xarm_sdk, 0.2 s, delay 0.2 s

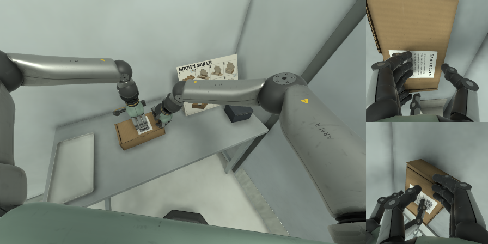R 595 200 89, 30 46 -84, -45 -71 -54, 21, tips 0 -21 145, 23 20 147, 0 18 146, -23 20 147. L 578 300 88, 12 8 -99, 83 54 15, 61, tips 0 40 145, 23 -39 147, 0 -39 147, -23 -39 147. Base. Camera 128 10 665, 62 7 -78, 12 -99 0
right.set_servo_cartesian([594.9, 200.0, 89.4, -147.0, -0.3, -32.5])
right.set_gripper_position(142)
right.move_thumb(0.0, -21.2, 144.7)
right.move_index(23.0, 20.3, 146.8)
right.move_middle(0.0, 17.6, 146.0)
right.move_ring(-23.0, 19.6, 146.9)
left.set_servo_cartesian([578.2, 299.9, 87.5, 171.3, -0.1, 123.4])
left.set_gripper_position(408)
left.move_thumb(0.0, 39.5, 144.8)
left.move_index(23.0, -39.2, 146.9)
left.move_middle(0.0, -38.7, 147.0)
left.move_ring(-23.0, -38.8, 147.0)
base.move(0.0, 0.0, 0.0)

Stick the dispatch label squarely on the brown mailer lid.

right.set_servo_cartesian([595.7, 199.4, 83.3, -147.0, -0.2, -32.6])
right.set_gripper_position(257)
right.move_thumb(0.0, -20.9, 144.6)
right.move_middle(0.0, 35.1, 150.0)
right.move_ring(-23.0, 19.4, 146.9)
left.set_servo_cartesian([553.9, 283.3, 81.8, 171.1, -0.5, 123.3])
left.set_gripper_position(439)
left.move_thumb(0.0, 40.1, 144.9)
left.move_index(23.0, -38.3, 146.9)
left.move_middle(0.0, -42.6, 147.5)
left.move_ring(-23.0, -42.8, 147.5)
base.move(0.1, 0.1, 0.0)
